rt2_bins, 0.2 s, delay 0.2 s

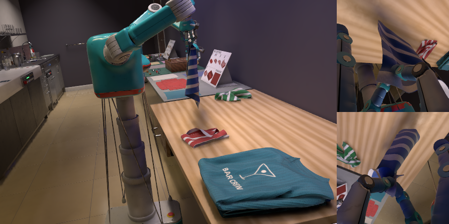R 382 -20 1233, 11 25 -96, -95 32 -2, 0, tips 0 -6 120, 75 0 122, 0 3 119, -76 0 121. L 427 226 1089, -5 -50 -86, 98 -18 4, 0, tips 0 6 120, 80 0 120, 0 -2 118, -81 0 120. Base. Camera 176 -1625 1357, 3 96 -29, 99 -7 -11

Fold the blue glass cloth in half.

0 115 127 121 130 127 114 255 128 128 128 128 128 128 128 128 128 128 128 128 139 133 145 144 124 109 255 128 128 128 128 128 128 128 128 128 128 128 128 128 128 128
